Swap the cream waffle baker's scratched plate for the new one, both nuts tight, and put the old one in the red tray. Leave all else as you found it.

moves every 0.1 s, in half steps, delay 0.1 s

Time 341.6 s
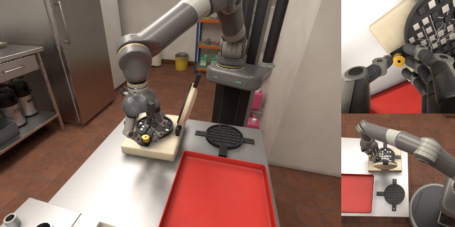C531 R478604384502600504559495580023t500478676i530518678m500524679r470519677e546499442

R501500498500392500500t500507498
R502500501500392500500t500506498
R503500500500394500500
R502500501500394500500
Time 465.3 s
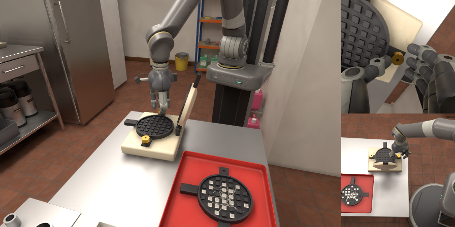C531 R490603434499600505459495591038t500466676i530527678m500528678r470527678e551470477

R500494503499392502500t500499501
R502498501499396502500t500505499
R500500500500400500500t500507499
R499500502500400500500
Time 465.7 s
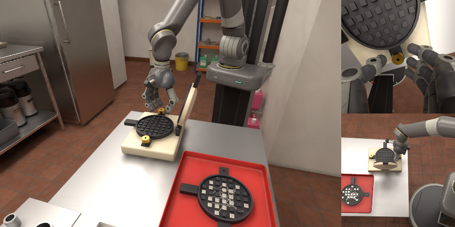C531 R490602434495600502409495542038t500466677i530527678m500528678r470527678e550469482

R500500500500400500500
R500500500501402498500e482498526
R500500500500404497500
R499500502498406499500
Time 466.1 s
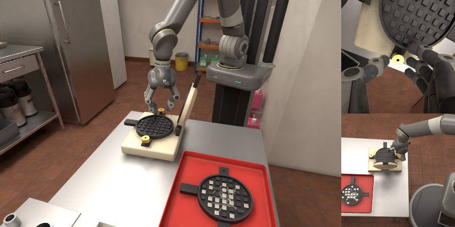C531 R490602434495600499406495466035t500470676i530527678m500528678r470527678e546469487

R499500502500406500500
R500500500500404500500
R500500500498404499500
R499500502498406499500
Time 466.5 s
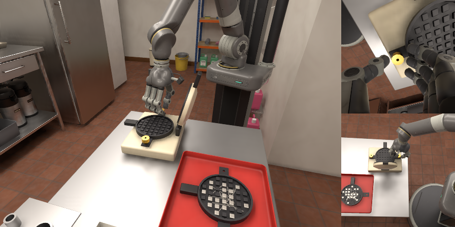C531 R490602434498600496453495412034t500470676i530527678m500528678r470527678e543469492

R499500502500404500500
R500500500500402500500
R500500500500402500500
R500500500500402500500
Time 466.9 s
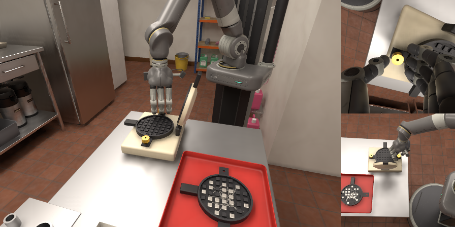C531 R490602434501600495526495404034t500470676i530527678m500528678r470527678e538470495

R500500500501400498500
R497506500500398500500
R496512499500400500500t500503500i500497500m500498500r500498500
R497508500500434500500t500505500i500495500m500495500r500496500
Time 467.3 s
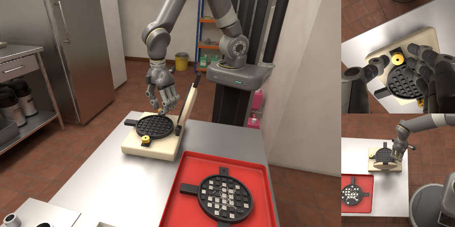C531 R489604434505600498591495459034t500470676i530526678m500528678r470527678e532473498

R500502500500476500500t500505500i500495500
R502500501500496500500t500505500i500496500m500495500r500496500e493504505
Rt500501500i500499500m500499500r500501500
Rt500503499m500499500r500500499
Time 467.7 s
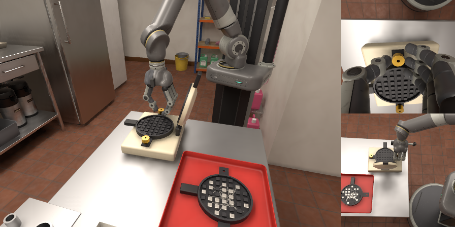C531 R489604434505600499595495469025t500475676i530521678m500524678r470523678e530474499

Rt500505498i500498499m500497499r500499500
Rt500506498r500497500
Rt500507498i500496499m500495499r500496500
Rm500495498
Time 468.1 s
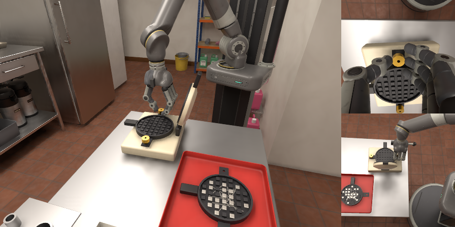C531 R489604434505600499595495469023t500477675i530519677m500524678r470520677e530474499

Rm500494498
Rt500506498
Ri500499500r500499500
R501498498500502500500
R502500501500536500500
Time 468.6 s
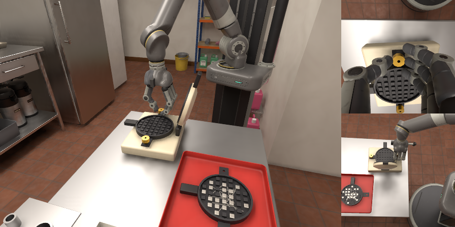C531 R489604434505600498593495465023t500477675i530517677m500524678r470519677e530474499

R500500503500578500500
R502498501500598500500m500493498
R503500502500604500500
R503500502500604500500
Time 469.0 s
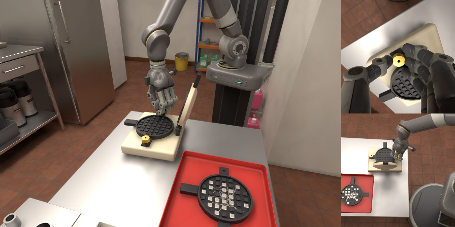C531 R489604435503600495543495410023t500477675i530517677m500524678r470519677e535472496

R502498501502600501500
R503500500502598501500
R503500500500596500500
R503498500500594500500
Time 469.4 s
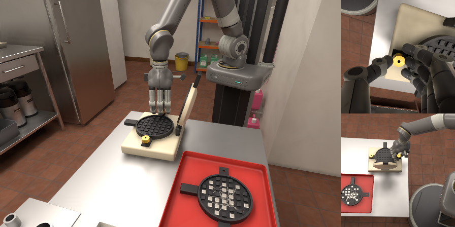C531 R490604435499600495470495405023t500477675i530517677m500524678r470519677e541470492

R503498500500594500500
R503498500500594500500
R501500498500594500500
R501500498502594501500
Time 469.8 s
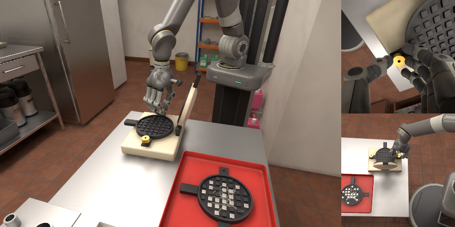C531 R490604434497600497419495442023t500478675i530517677m500524678r470519677e545469488

R501498498502594501500
R501500498500598500500
R501500498500600500500
R500498497500600500500e508504481
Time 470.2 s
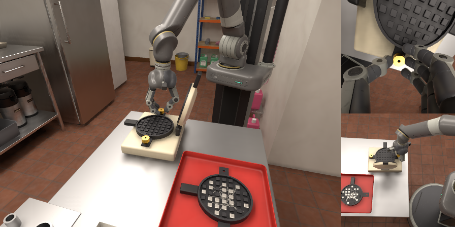C531 R490604434496600501403495523023t500478675i530517677m500524678r470519677e549469482

R500498497500602500500
R500500497502604501500
R500500497502604501500
R498498499500606500500
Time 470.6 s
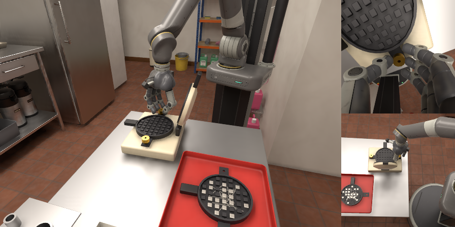C531 R490604434498600505450495586023t500478675i530517677m500524678r470519677e551470477

R497498500500608500500m500492498
R497500500500608500500t500505499
R494500498502608501500
R492502501502608501500m500492498e505508481
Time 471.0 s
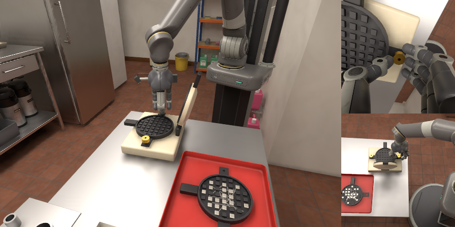C531 R490604433502600505520495598022t500479675i530517677m500524678r470519677e553472472

R493502502502608501500
R495502506502608501500
R498504506500598500500t500503499m500494498
R499504504500558500500t500501500m500498500
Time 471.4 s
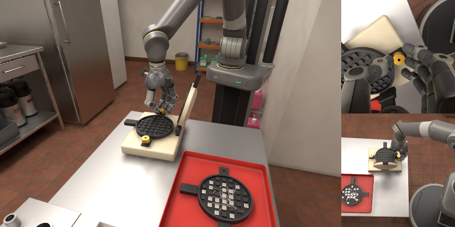C531 R489604433505600502587495549022t500478675i530517677m500524678r470519677e555473468

Rt500499500i500501500m500501500r500501500
R500504503502502501500t500498500i500503500m500503500r500503500
Rt500497500i500504500m500504500r500504500
Rt500496500i500506500m500505500r500506500
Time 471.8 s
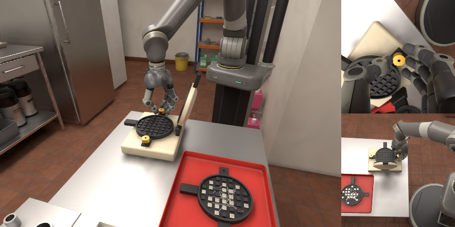C531 R489604434504600503589495545027t500476676i530519677m500527679r470521677e555473467

Rt500494500i500507501m500502500r500506501
Ri500506501m500499500
Rt500497500i500504501
hold
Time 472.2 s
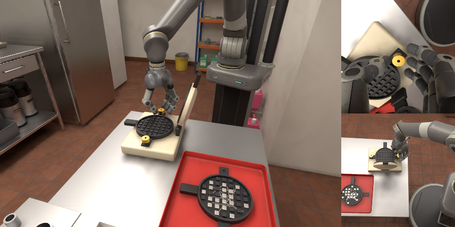C531 R489604434504600503589495546033t500471676i530526678m500528679r470526678e555473467

R502498501500490500500r500501500
R502492501498450499500i500501500
R503488500498412499500
R501494498500394500500
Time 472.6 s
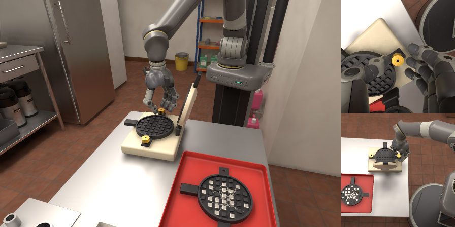C531 R490603434503600504558495581033t500471675i530527678m500527679r470527678e554472470

R500500500500392500500
R500500500500394500500
R502500501500394500500
R502500501500396500500e487492526
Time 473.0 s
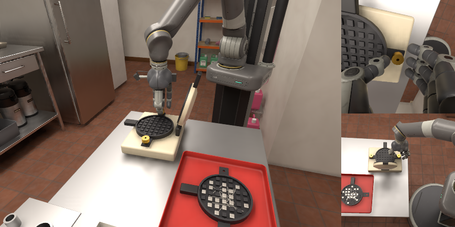C531 R490603434500600505489495599033t500471675i530527678m500527679r470527678e553471474

R500500500500396500500
R500502500500394500500
R504508498500404500500
R501510498500444500500
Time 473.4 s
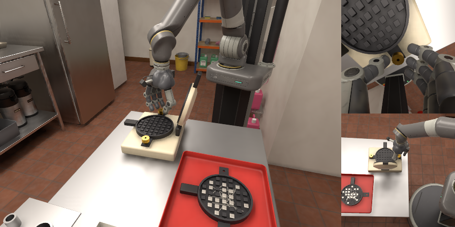C531 R490604434496600503422495562033t500471675i530527678m500527679r470527678e550470479

R500510500t500504500i500495500m500494499r500495500
R500508500
Ri500495500m500494499r500495500
Rt500504500i500496500m500500499r500496500
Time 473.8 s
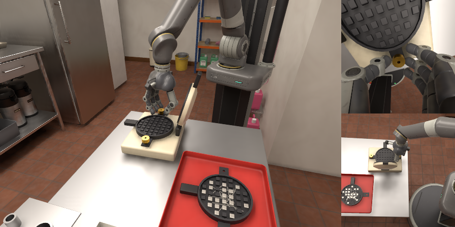C531 R490605434496600503417495556026t500474675i530523678m500524678r470523678e549470479

Rt500501500i500499500m500499500r500499500
Rt500503499i500499499m500497499r500499499
Rt500505498i500498499m500495499r500498499
hold
Rt500506499i500498500m500494499r500497500
Rt500505499
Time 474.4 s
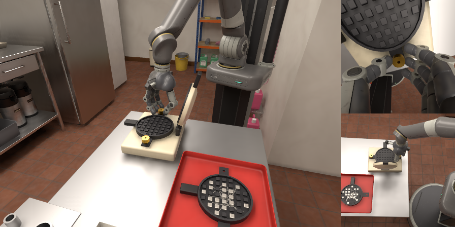C531 R490605434496600503418495557023t500477675i530519677m500524678r470519677e549470479

hold
Rt500506498i500498499m500493498r500498499
hold
R500500500500510500500t500508497i500497499m500492498r500498499
R500500500500550500500t500512496i500496499m500489497r500496499
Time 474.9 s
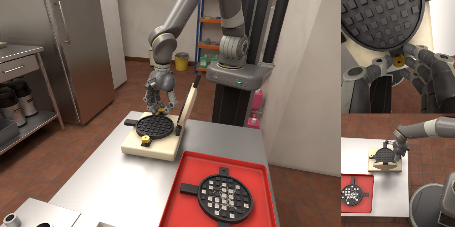C531 R490605434496600503419495559023t500477675i530517676m500524678r470517677e549470479

R498500499500580500500t500513495i500496499
R497498500500556500500m500488497
R499498502t500511496
Rt500509497m500488497
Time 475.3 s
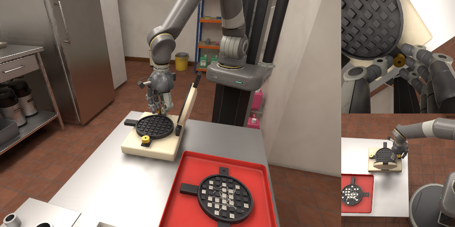C531 R490605434497600505448495585022t500478675i530513676m500524679r470513676e551471476

Rt500508498i500501501m500490498r500501501
Rt500505498m500493498r500501500
Rt500502499i500501500m500498499
Rt500499500m500501500
Rt500498500i500502500m500503500r500502500
Rt500497500i500503500m500504500r500504500
Rt500496500i500506500m500505500r500506500
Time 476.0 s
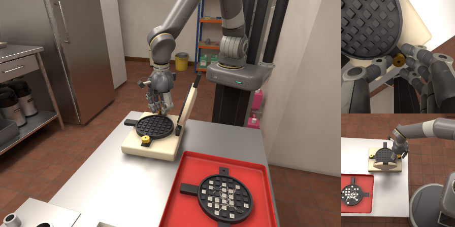C531 R490605434497600505447495585027t500476675i530516676m500526679r470516676e551471476

Rt500494500i500509501m500502499r500509501
Rt500492501i500509502r500509502
Rt500492501m500499500
Rt500491501i500504501m500499500r500504501
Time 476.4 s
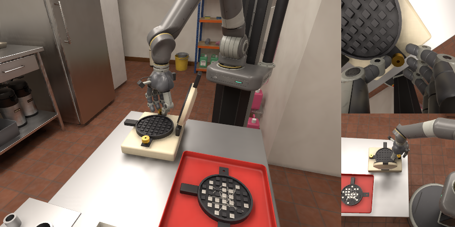C531 R490605434497600505448495585032t500473675i530525678m500528678r470525678e551471476

R501502496500490500500
R502502497500450500500t500491502
R502500497500420500500t500499502i500496500m500495500r500496500
R502500501500446500500t500509501
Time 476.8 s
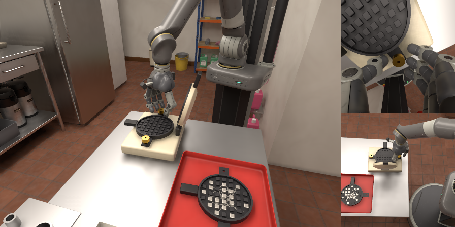C531 R490605434496600504422495562037t500466676i530526678m500527678r470526678e550470478

R500500500498482499500t500511500i500496500m500495500r500496500
Rt500506499i500496500m500495499r500496500
Ri500499500m500498499r500500501
Rt500505497i500498499m500496498r500498499
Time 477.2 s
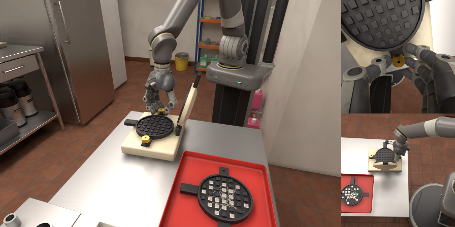C531 R490605434496600503417495556026t500475676i530521678m500524678r470522678e549470479

Rt500511496i500496498m500493498r500496498
Rt500513495i500494498m500491497r500494497
hold
Rt500511496i500496499m500489497r500496499
Rt500511496m500488497
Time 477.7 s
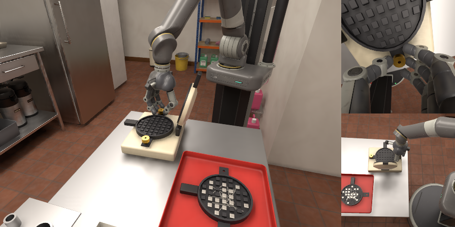C531 R490605434496600503417495556023t500479674i530517676m500525678r470516675e549470479

hold
hold
R499500502500546500500
R497500500500586500500m500487496
R497498500500562500500m500488497r500499500
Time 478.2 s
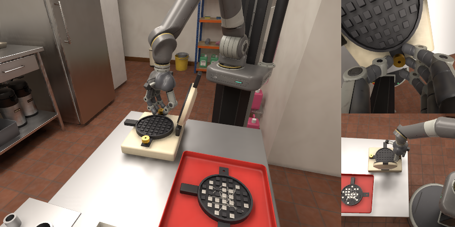C531 R490605434497600504440495580022t500479674i530515675m500524678r470514675e550471476

R497498500500522500500i500499500
hold
hold
Rt500506498m500494498
Rt500499500m500499500
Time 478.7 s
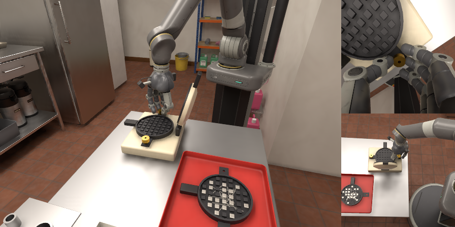C531 R490605434498600504447495585024t500478675i530514675m500525679r470514675e551471476

Rt500498500i500502500m500501500r500502500
Rt500497500i500504500m500503500r500504500
Rt500497500i500505500m500504500r500505500
Rt500497500i500505500r500504500
Rt500497500i500503500
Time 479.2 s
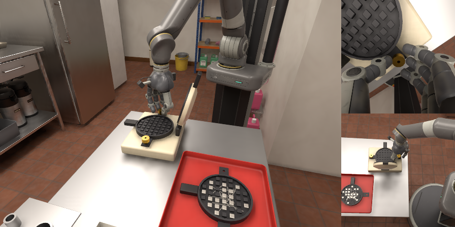C531 R490605434498600504448495585029t500476674i530518675m500528679r470518675e551471476

Rt500497500
Rt500497500
Rt500497500
hold
Rt500496501
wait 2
R501492498t500489502i500509502m500504500r500509502
R501484498t500486502i500510502m500504499r500511502
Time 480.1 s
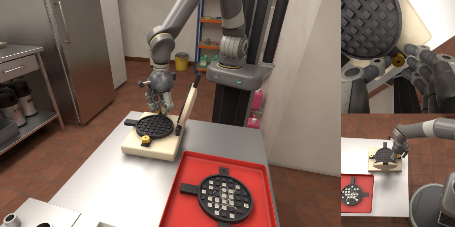C531 R490604434498600504448495585033t500473674i530521676m500529679r470520676e551470476

R500474500t500486502i500510502r500511502
R500468500t500492501i500507501m500502499r500507501
R503456502496500505500t500491500i500513501m500510500r500513501
R506446505493500509500t500486500i500519500m500518500r500520501
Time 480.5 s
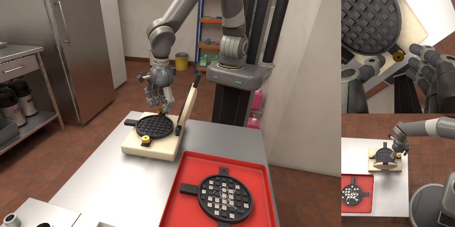C531 R490597434496600503448496585051t500460676i530534678m500534678r470533678e555468480

R510440510485500516500t500479500i500525500m500524500r500525500
R511440511478500521500t500483500r500519500
R513440513477500520500
R514438511480500520500
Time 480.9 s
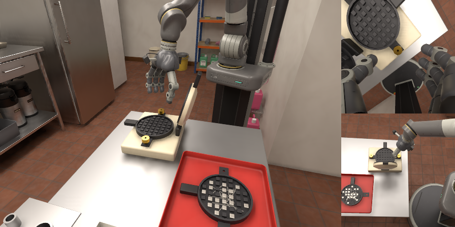C531 R492583436482598488448501585092t500441676i530557678m500557678r470557678e567461497

R513440510486498512500
R511442509491498505500
R507450508
R506460505
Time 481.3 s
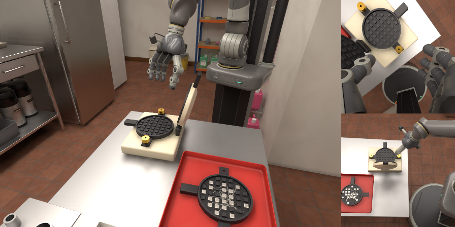C531 R495569438476595480447505585095t500439676i530558678m500558678r470558678e577459509

R503478502
hold
hold
R500500500
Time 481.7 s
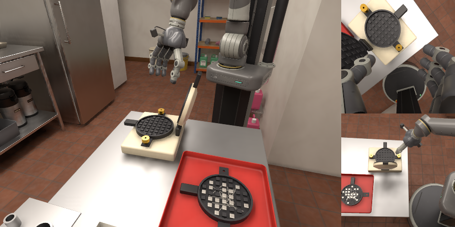C531 R495568438476595480447504585095t500439676i530558678m500558678r470558678e578459511

hold
hold
hold
hold
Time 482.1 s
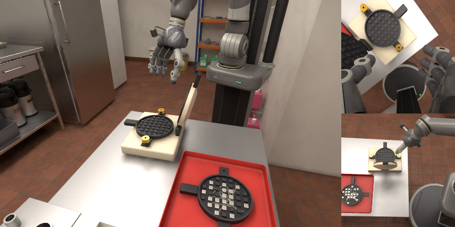C531 R495568438476595480447504585095t500439676i530558678m500558678r470558678e578459511

hold
hold
hold
hold
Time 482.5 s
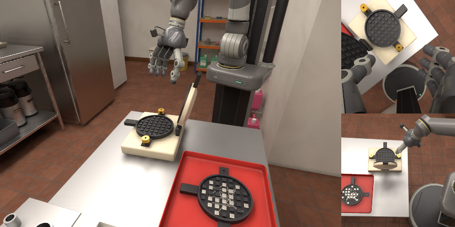C531 R495568438476595480447504585095t500439676i530558678m500558678r470558678e578459511

done
